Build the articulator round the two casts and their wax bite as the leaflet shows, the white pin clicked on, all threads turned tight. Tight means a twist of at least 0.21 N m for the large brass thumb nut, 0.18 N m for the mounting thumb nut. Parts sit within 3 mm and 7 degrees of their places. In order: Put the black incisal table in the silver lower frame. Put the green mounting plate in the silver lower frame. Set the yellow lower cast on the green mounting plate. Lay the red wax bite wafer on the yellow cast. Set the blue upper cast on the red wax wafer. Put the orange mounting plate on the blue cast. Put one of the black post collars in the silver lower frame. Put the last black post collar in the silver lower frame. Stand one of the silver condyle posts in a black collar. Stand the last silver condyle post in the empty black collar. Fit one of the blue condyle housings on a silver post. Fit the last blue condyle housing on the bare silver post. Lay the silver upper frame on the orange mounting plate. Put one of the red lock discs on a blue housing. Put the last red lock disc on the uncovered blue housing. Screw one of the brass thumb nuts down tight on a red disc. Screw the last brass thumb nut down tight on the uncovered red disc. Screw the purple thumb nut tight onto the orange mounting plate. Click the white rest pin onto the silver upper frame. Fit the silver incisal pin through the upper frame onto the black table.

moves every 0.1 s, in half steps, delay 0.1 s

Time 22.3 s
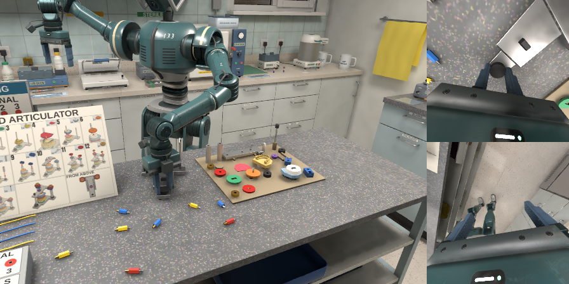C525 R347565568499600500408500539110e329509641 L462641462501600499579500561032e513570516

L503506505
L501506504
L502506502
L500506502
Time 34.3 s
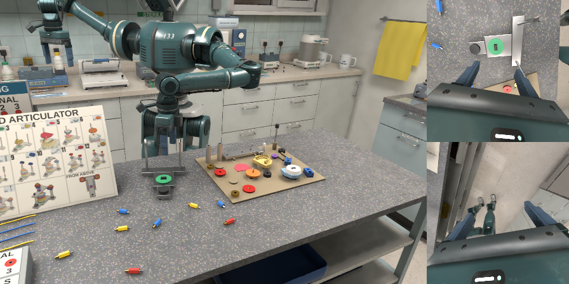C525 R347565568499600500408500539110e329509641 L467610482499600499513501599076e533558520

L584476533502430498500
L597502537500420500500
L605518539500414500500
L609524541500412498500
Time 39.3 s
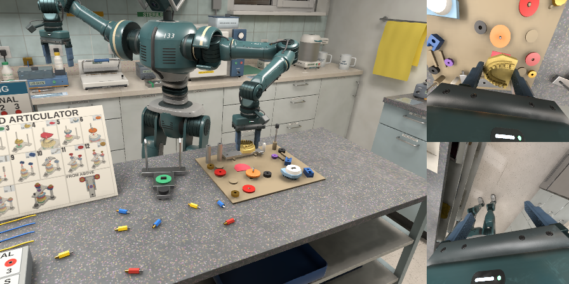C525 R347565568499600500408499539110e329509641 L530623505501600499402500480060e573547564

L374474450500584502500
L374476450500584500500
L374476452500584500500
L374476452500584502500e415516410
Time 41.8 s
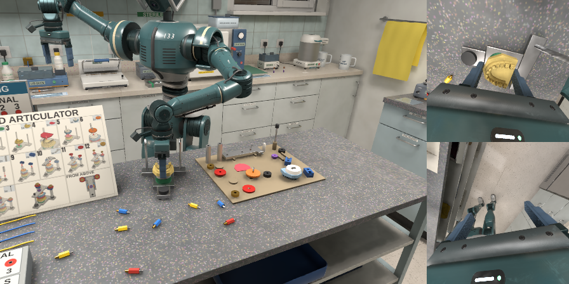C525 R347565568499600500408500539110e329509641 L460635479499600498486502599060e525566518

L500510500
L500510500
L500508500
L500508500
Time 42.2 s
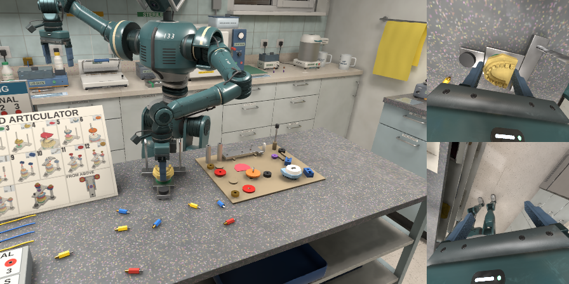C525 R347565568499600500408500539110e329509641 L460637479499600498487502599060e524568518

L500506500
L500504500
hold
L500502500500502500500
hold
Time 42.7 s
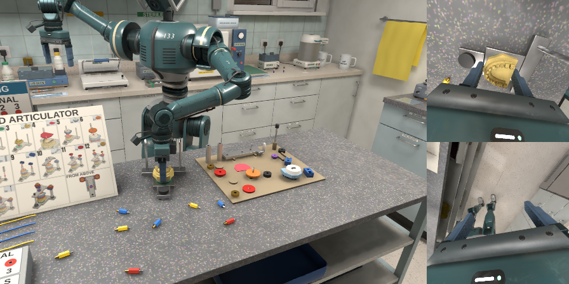C525 R347565568499600500408500539110e329509641 L460638479499600498487502599060e524568518

hold
L500504500500500500512
hold
hold
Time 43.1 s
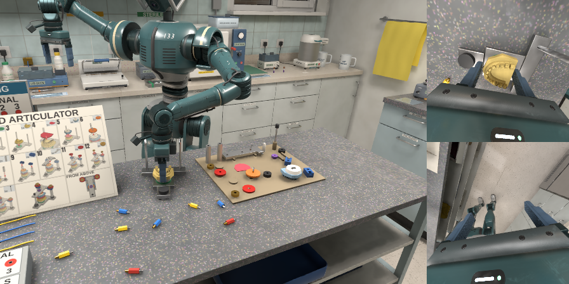C525 R347565568499600500408500539110e329509641 L460638479499600498487502599070e524568518

hold
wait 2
L500458500
L502416500
L510386504500498502500
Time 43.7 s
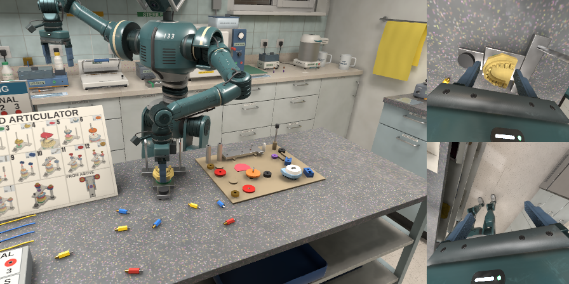C525 R347565568499600500408499539110e329509641 L460632479499600498487502599072e526565518

L522384512500498500489
L548394520500496500500
L568416531502494500500
L587448538502494500500
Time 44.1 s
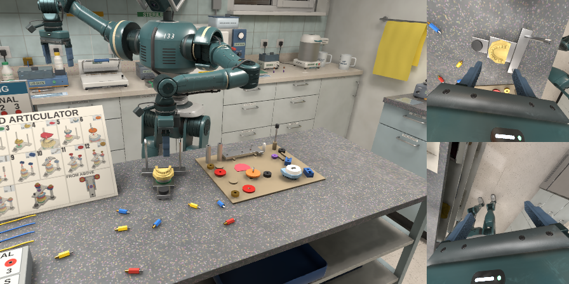C525 R347565568499600500408500539110e329509641 L465612481499600497486502599062e532558519

L600480544502494498500
L612514550502492498500
L617534553502492498500
L617546553502492498500
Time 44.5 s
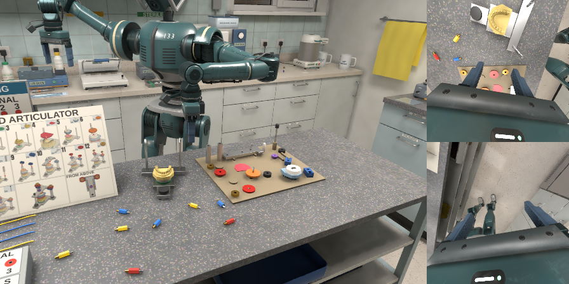C525 R347565568499600500408500539110e329509641 L486607490499600498481502598061e551554531

L619550553502492498500
L617550553502492500500
L615550552502492500500
L602550546502492500500
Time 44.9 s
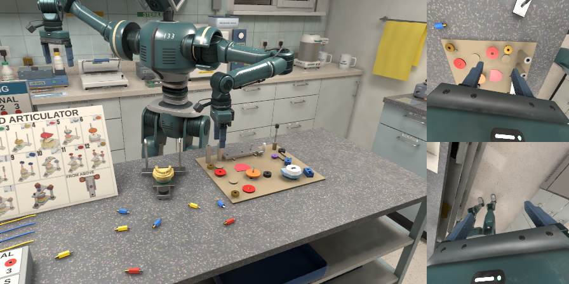C525 R347565568499600500408500539110e329509641 L511617501499600499475501597061e568551551

L585554538500494498500
L557566525500496498500
L530572515
L511562506
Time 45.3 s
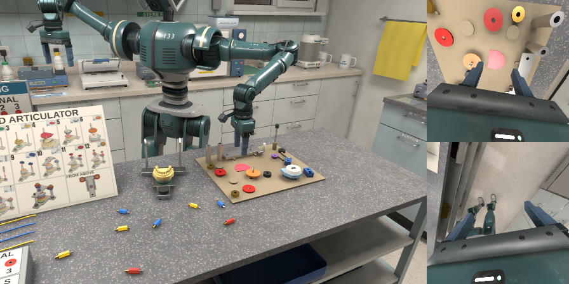C525 R347565568499600500408500539110e329509641 L529629509500600499471500596061e573546564

L504544501
L500524500
L500508500
hold
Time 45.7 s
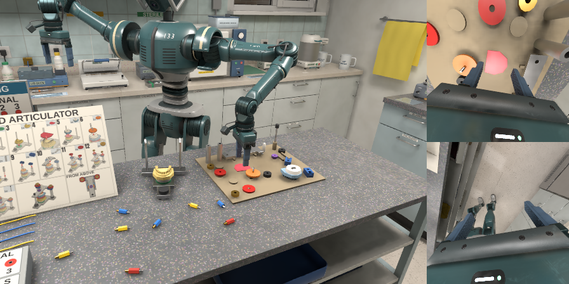C525 R347565568499600500408500539110e329509641 L530639510500600500470500596061e572548561

hold
hold
L500514498
L503530496500498500500
L502534498
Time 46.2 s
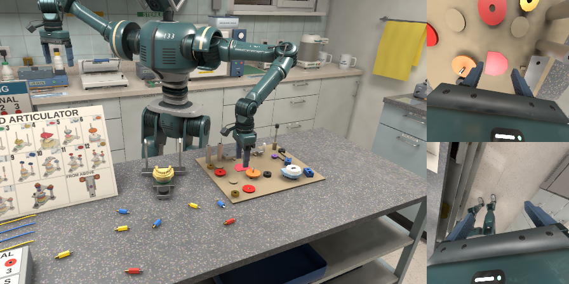C525 R347565568499600500408500539110e329509641 L530641510500600500470500595061e572548561

L502528500
hold
L500504500
hold
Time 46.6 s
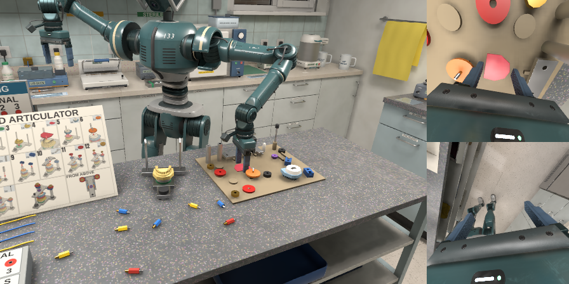C525 R347565568499600500408500539110e329509641 L530646509500600499469500595061e571550558

hold
L500504500502500500489
hold
hold
hold
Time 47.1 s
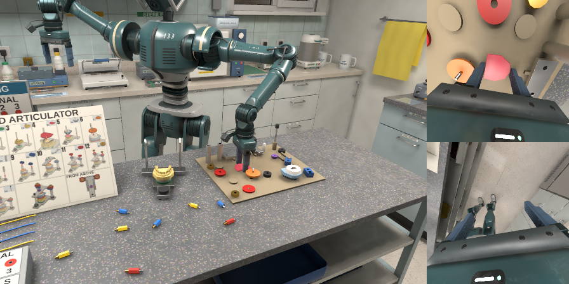C525 R347565568499600500408500539110e329509641 L530646509500600499469500595053e571550558

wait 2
L498468502
L496432499502498500500
L487418492500484500500e511490522
L474432488500468500500e503500505
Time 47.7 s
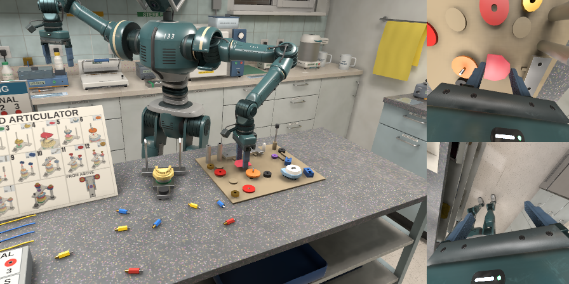C525 R347565568499600500408499539110e329509641 L530639509500600500469500595053e572548561

L456454481500448500500e493510479
L441472475500430498500
L430480469500416498500
L426482466498410498500
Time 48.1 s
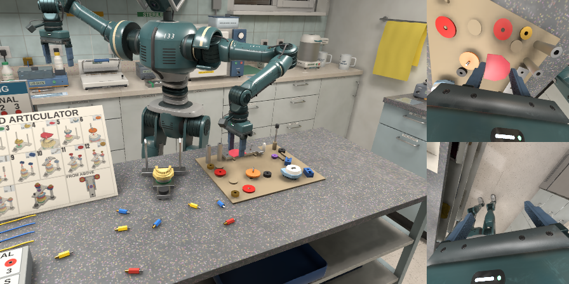C525 R347565568499600500408499539110e329509641 L520627505500600500432500573053e570551555

L424482468498406500500
L424484468500406500500
L424482468500406500500e453512436
L422482466498404500500
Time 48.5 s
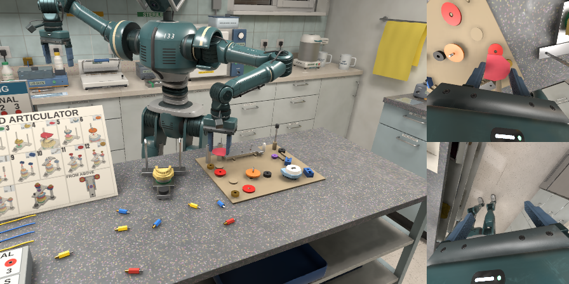C525 R347565568499600500408499539110e329509641 L504624498500600500401500514053e561555542

L422482466498406500500
L424484468500406500500
L424482468500406500500
L422482468498404500500
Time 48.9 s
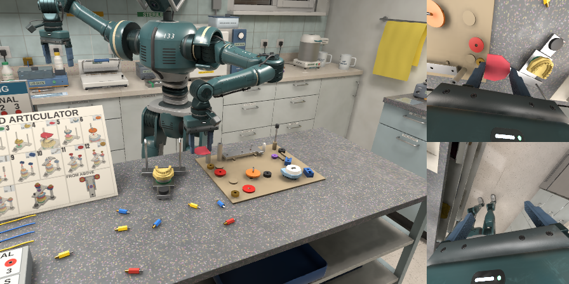C525 R347565568499600500408499539110e329509641 L488619491500600500415500448053e549557530

L424482468498404500500
L424482468498406500500e434502457
L428484469500412500500e433498461
L436488472500420500500e438498468
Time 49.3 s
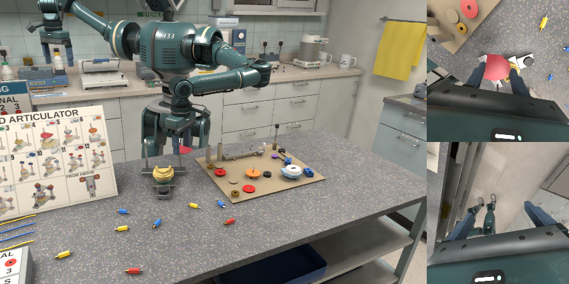C525 R347565568499600500408499539110e329509641 L471615484500600500467500406053e535558521

L447500478498434500500
L460516484498448500500
L475544490500466500500
L486562496500482500500
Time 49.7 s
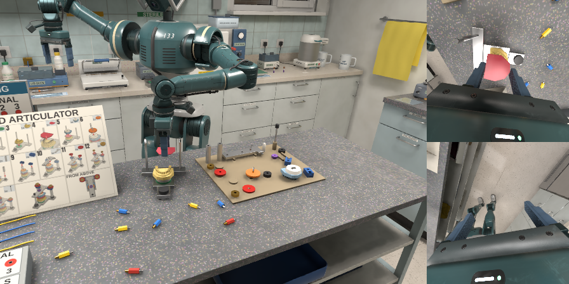C525 R347565568499600500408499539110e329509641 L462616480500600500508500400053e528559518

L496560499
L500544500
L500524500
hold
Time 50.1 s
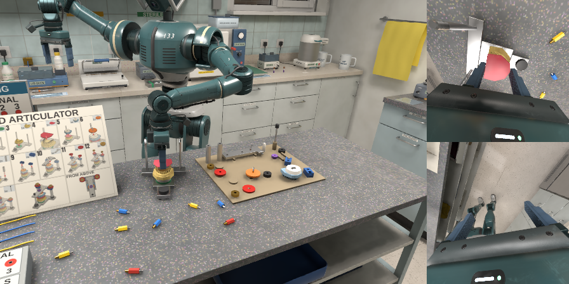C525 R347565568499600500408499539110e329509641 L460627480500600500517500401053e525564517

hold
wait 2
L500502500500498502500
L500506500498498502500
L502508498
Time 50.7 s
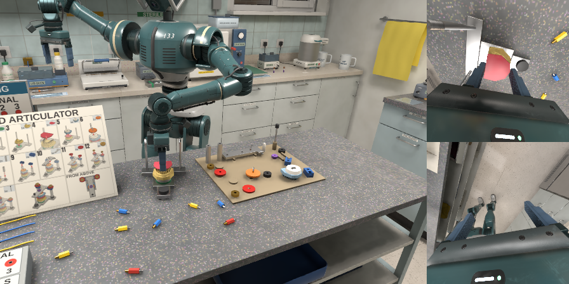C525 R347565568499600500408500539110e329509641 L460629480499600500517500401053e525565518

L502508498
L500510498500500502500
L498510500
L500506500
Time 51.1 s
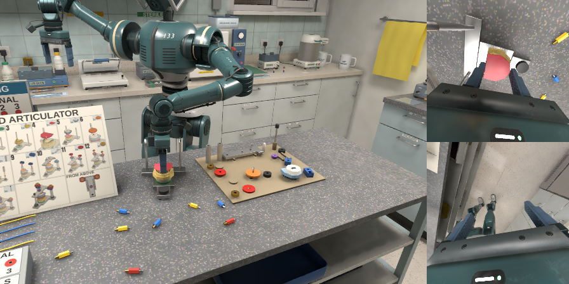C525 R347565568499600500408500539110e329509641 L460630479499600499517499401053e525565518

hold
L500502500
hold
hold
L500502500500498500512
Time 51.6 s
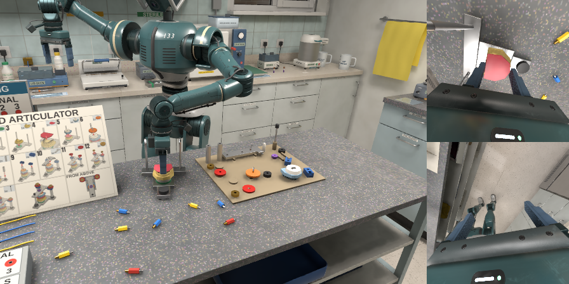C525 R347565568499600500408500539110e329509641 L460631479498600499517499402053e525566518

hold
L500500500500500500500
L500500500
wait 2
L502468500500502500500
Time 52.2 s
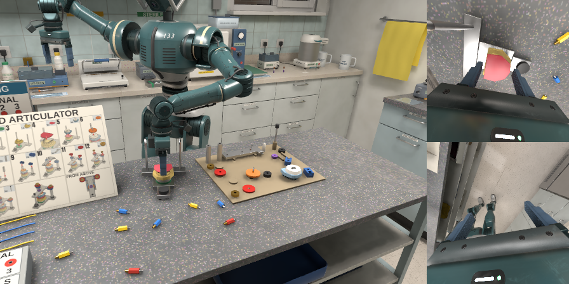C525 R347565568499600500408500539110e329509641 L460631479498600499518499402065e525566518

L508438501500506500511
L524434502500518500500
L544454505500532500500
L574474507500552500500
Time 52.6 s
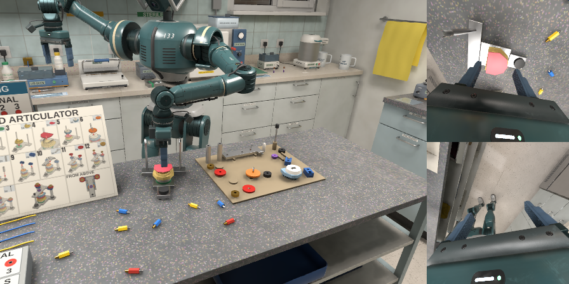C525 R347565568499600500408500539110e329509641 L463621480498600499508499400076e531561519

L597490513502570498500
L615500516502582498500
L621502517502588500500
L625502515502590500500
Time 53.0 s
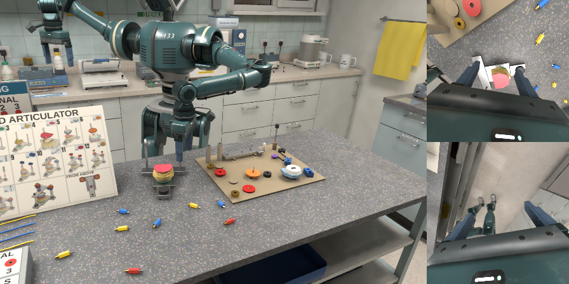C525 R347565568499600500408500539110e329509641 L481618482499600499465499406076e544559526

L623502515500590498500
L623502515500590498500
L623502517502592500500
L623500517502592500500
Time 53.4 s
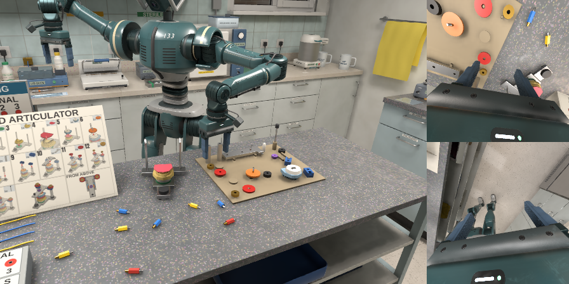C525 R347565568499600500408500539110e329509641 L507619485499600500415499447076e559555540

L621500515500590500500
L623502515500590500500
L623502515500590500500
L625502515500592500500
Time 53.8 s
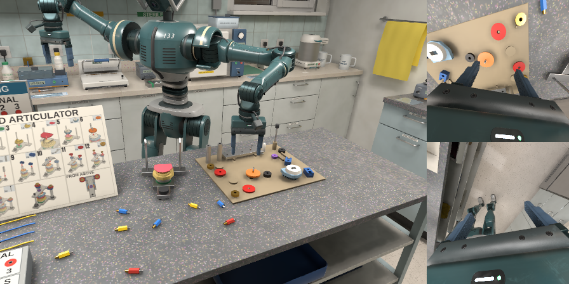C525 R347565568499600500408500539110e329509641 L533620488499600500401499510076e569550553

L621500515500590500500e521488546
L617502516500586500500e516492539
L607504515500580500500e511496530
L591512512500568500500
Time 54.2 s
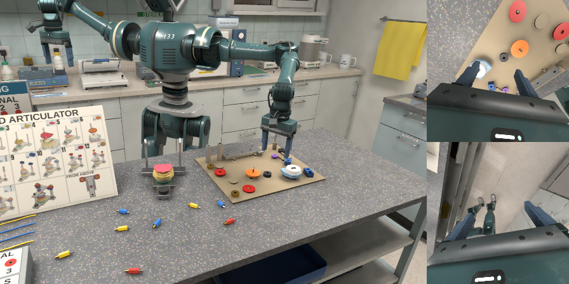C525 R347565568499600500408500539110e329509641 L559620491499600500427500568076e573547564

L569526509502554500500
L544544505500534498500
L524558504500518498500
L510554502500508500500
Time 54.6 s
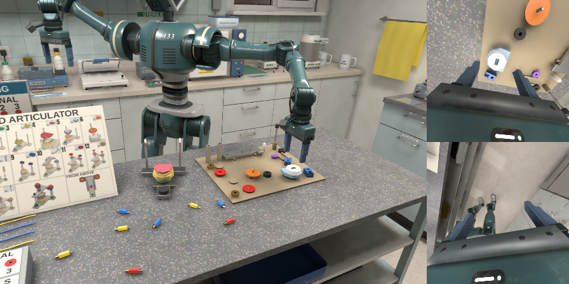C525 R347565568499600500408500539110e329509641 L575626493500600500458500591076e574547565

L504540501
L500520500
hold
hold
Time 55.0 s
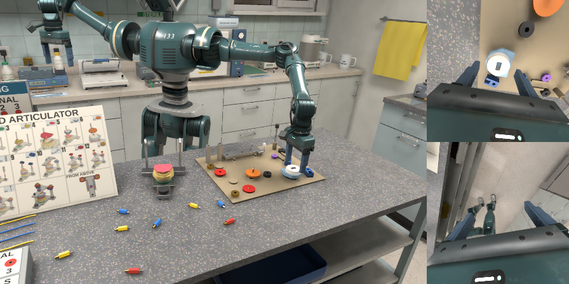C525 R347565568499600500408500539110e329509641 L576634493500600500462500592076e573548562

hold
L500500500
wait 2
L496516499
L494534497500500498500
L494538497
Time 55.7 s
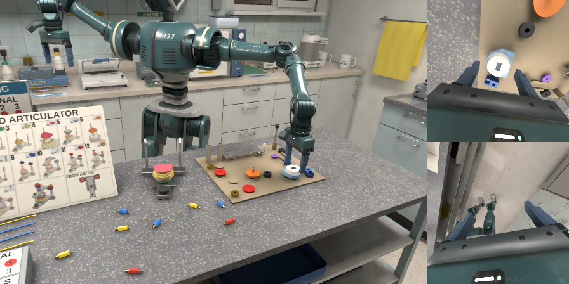C525 R347565568499600500408500539110e329509641 L575637493500600500461500592076e572549561

L498532498
L502518500
hold
hold
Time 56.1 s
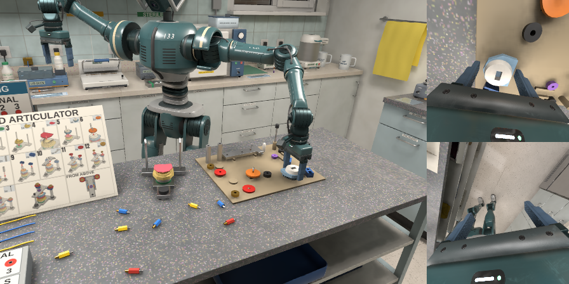C525 R347565568499600500408499539110e329509641 L575642493500600500461500592076e571550559

L500500500500500500480
hold
hold
hold
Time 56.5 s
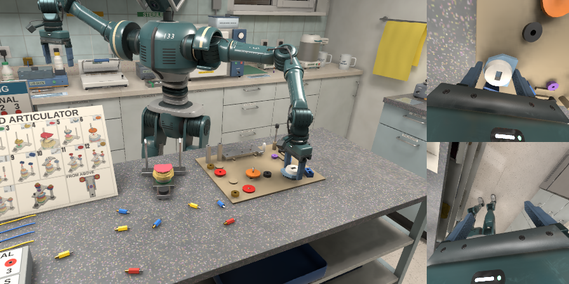C525 R347565568499600500408500539110e329509641 L575642493500600500461500592061e571550559

hold
hold
L498464500
L494432499
L480424497
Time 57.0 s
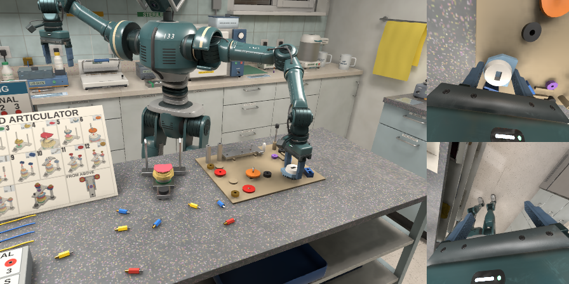C525 R347565568499600500408499539110e329509641 L575637493501600500462500592060e573548562

L459436494500502500500
L429454491500504502500
L403470487500504502500
L383476486500504500500
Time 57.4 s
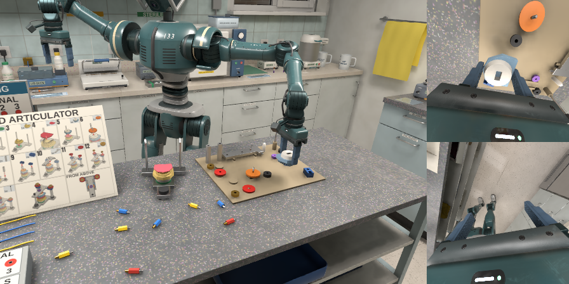C525 R347565568499600500408499539110e329509641 L566626492500600500463500593060e573547564

L373478484500506500500
L371480484
L373480484502504502500
L373478484502506502500
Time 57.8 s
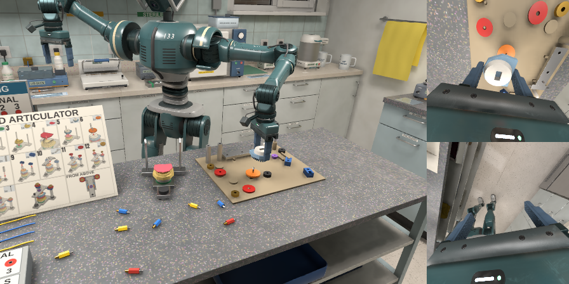C525 R347565568499600500408499539110e329509641 L537620489500600500466501594060e569551554

L373478484500506500500e462514433
L373478484500506500500e454508430
L371478482500506502500e443510426
L371480484500506502500
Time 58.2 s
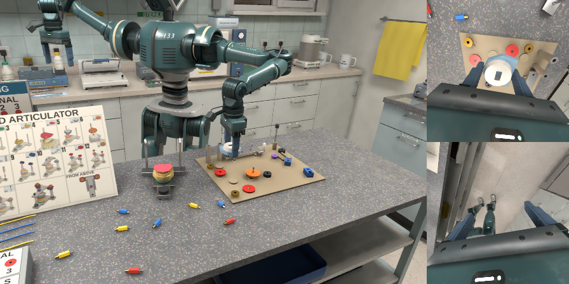C525 R347565568499600500408499539110e329509641 L514616486500600500470500595060e562553543

L371480484500506500500
L373478484
L375478485500504502500
L385480486500506502500
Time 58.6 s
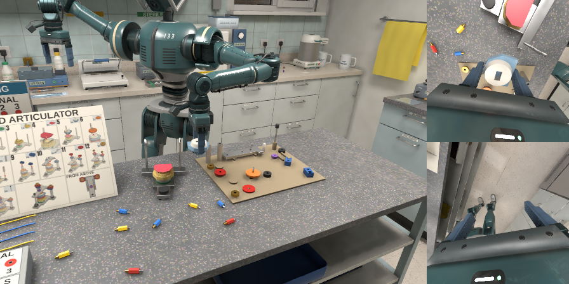C525 R347565568499600500408499539110e329509641 L487612483500600500473500596060e547555528

L399486488
L419502489498504500500
L438520492
L464544496
